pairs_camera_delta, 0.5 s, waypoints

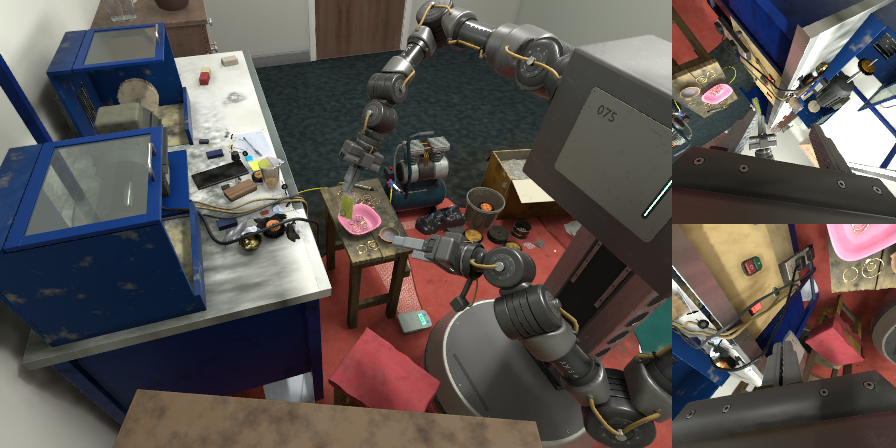R 31 -103 1106, -41 86 30, 85 24 47, 2. L 154 51 829, -71 -13 69, -61 -37 -70, 74. Camera 1456, 0 -70 -72

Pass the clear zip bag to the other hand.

R: position x=+12 y=+105 z=-73 rotation rx=-4.9 ry=+2.2 rz=-2.9 grip=-1 | L: position x=-23 y=+6 z=+47 rotation rx=+7.3 ry=+7.2 rz=-18.6 grip=-9
